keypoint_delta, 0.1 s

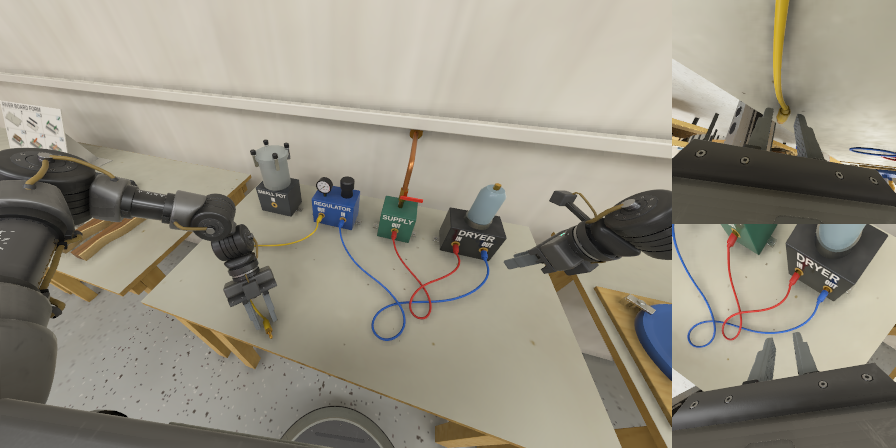R 398 401 299, -20 90 38, 89 0 46, 26. L -176 560 235, 31 78 -55, 87 0 50, 31. Base. Camera 1432, 0 70 72, 100 0 0

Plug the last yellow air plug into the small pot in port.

R500500500 L501504498500500500500500500 B500500500
